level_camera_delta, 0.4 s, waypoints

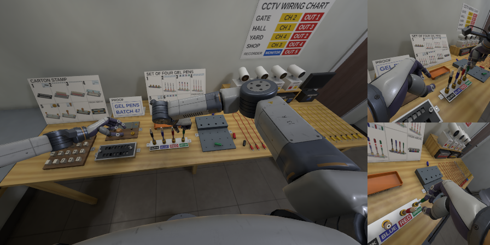R -14 515 410, -1 100 1, 78 1 63, 17, tips 15 28 125, 23 60 123, 5 60 123, -10 40 66, -22 39 60. L -303 480 374, 73 68 12, -13 30 -94, 10, tips 15 -29 124, 15 -64 125, 7 -44 74, -10 -40 66, -21 -39 60. Base. Head -7 49. Camera 656, 0 75 66, 100 0 0

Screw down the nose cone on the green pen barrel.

R511497509500501499514t500504499i500513503m502512504r500500500l500500500 L502501503500500500501t500500500i500500500m500500499l500500500 B500500500
